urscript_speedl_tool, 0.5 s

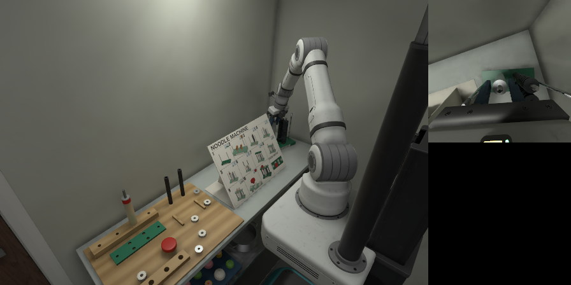R 310 654 1241, -13 96 23, 86 0 52, 38. Base. Camera 810, -2 53 85, 100 4 0

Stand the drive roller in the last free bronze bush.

speedl(in_tool([0.028, -0.002, -0.110, 0.00, 0.00, 0.00]), a=5)
rq_move(167)
set_base([0.000, 0.000, 0.000])
